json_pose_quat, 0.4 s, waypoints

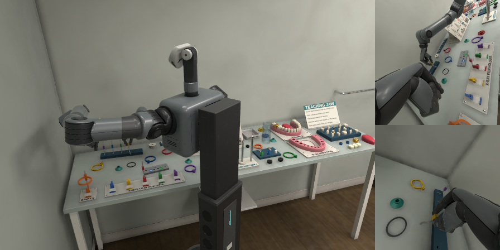R 625 -3 962, -10 10 -99, 84 53 -3, 0, tips 14 37 123, 24 56 125, 6 45 63, -13 42 57. L 468 300 1106, -1 1 -100, -35 94 1, 0, tips 24 -43 81, 23 -47 124, 6 -44 75, -13 -40 67. Base. Camera -753 868 1754, 64 -66 -40, -73 -68 -4
{"right": {"position": [0.625, -0.003, 0.962], "rotation": [0.067, -0.482, -0.873, -0.020], "gripper": 0.000, "thumb": [0.014, 0.037, 0.123], "index": [0.024, 0.056, 0.125], "middle": [0.006, 0.045, 0.063], "ring": [-0.013, 0.042, 0.057]}, "left": {"position": [0.468, 0.300, 1.106], "rotation": [0.005, 0.176, -0.984, -0.004], "gripper": 0.000, "thumb": [0.024, -0.043, 0.081], "index": [0.023, -0.047, 0.124], "middle": [0.006, -0.044, 0.075], "ring": [-0.013, -0.040, 0.067]}, "base": [0.000, 0.000, 0.000]}

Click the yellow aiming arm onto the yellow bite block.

{"right": {"position": [0.532, 0.068, 0.964], "rotation": [0.070, -0.487, -0.870, -0.004], "thumb": [0.022, 0.060, 0.113], "index": [0.022, 0.032, 0.113]}, "left": {"position": [0.468, 0.300, 1.107], "thumb": [0.024, -0.044, 0.080], "index": [0.023, -0.048, 0.124]}}
